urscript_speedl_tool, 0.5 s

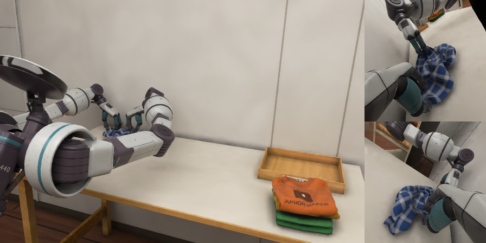R -265 633 1827, -3 100 2, -91 -3 40, 0, tips 21 51 150, 30 69 153, 6 66 152. L -426 666 1956, 0 100 0, -96 0 28, 29, tips 22 -33 153, 30 -84 155, 6 -80 154. Base. Camera 1487, 1 30 96, 100 -3 0

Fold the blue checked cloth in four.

speedl(in_tool([0.000, 0.000, 0.000, 0.00, 0.00, 0.00]), a=5) # right
rq_move(255) # right
set_thumb([0.000, 0.000, 0.000]) # right
set_index([0.000, 0.000, 0.000]) # right
set_middle([0.000, 0.000, 0.000]) # right
speedl(in_tool([0.000, 0.000, 0.000, 0.00, 0.00, 0.00]), a=5) # left
rq_move(227) # left
set_thumb([-0.001, -0.011, 0.000]) # left
set_index([0.000, 0.015, 0.000]) # left
set_middle([0.000, 0.015, 0.000]) # left
set_base([0.000, 0.000, 0.000])
